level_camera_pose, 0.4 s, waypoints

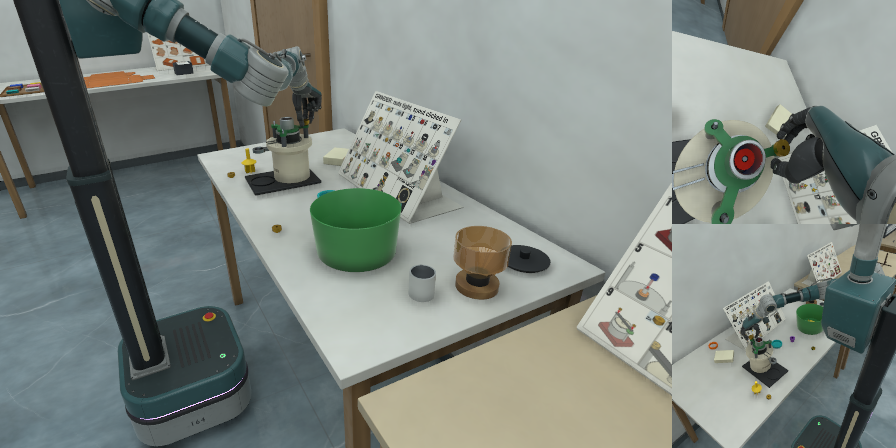R -116 396 1430, 0 100 -3, 34 3 94, 31, tips 15 24 124, 24 69 125, 6 70 125, -10 40 65, -22 39 58. Base. Camera 1333, -2 48 88, 100 4 0
R471599607500600497534503594031t500500500i500500500m500500500r500500500l500500500 B500500500

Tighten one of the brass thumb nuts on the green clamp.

R472599608500600498469501595031r500500501l500500502
